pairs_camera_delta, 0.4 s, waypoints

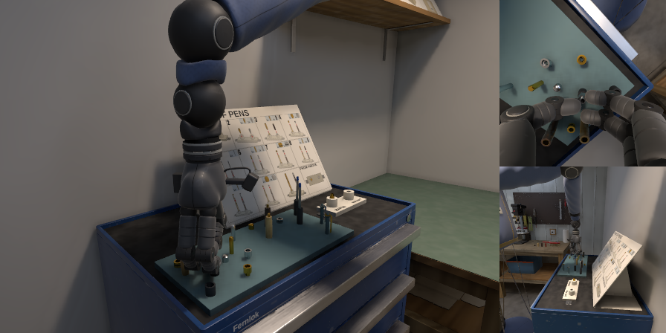R -69 160 530, 2 97 24, -16 24 -96, 2, tips 0 -14 158, 15 13 161, -15 8 158. Base. Camera 312, -2 -97 -23

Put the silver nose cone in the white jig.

position x=+0 y=-4 z=-1 grip=-2 thumb thumb_x=+0 thumb_y=+5 thumb_z=-2 index index_x=+0 index_y=-6 index_z=-3 middle middle_x=+0 middle_y=-1 middle_z=+0 | base forward=+0 left=+0 turn_left=+0.0
